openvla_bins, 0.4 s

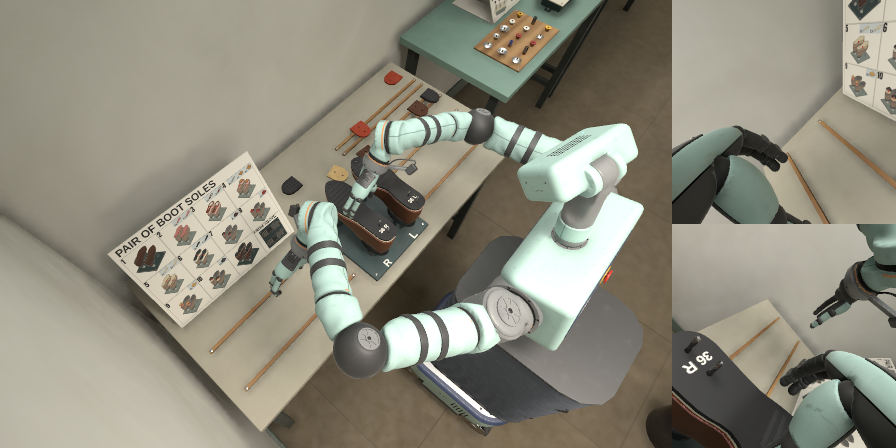R 64 -50 1098, -4 46 89, -68 64 -36, 68, tips 12 -1 105, 18 80 106, 4 80 106. L -113 127 1004, -1 45 89, 67 -66 34, 67, tips 13 0 105, 17 -79 105, 4 -79 106. Base. Camera 1158, -1 -47 -88

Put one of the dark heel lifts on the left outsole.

133 101 139 128 148 165 234 128 127 128 128 128 128 128 129 128 128 128 128 128 128 128 211 128 128 128 128 128 128 128 128 128 128 128 128
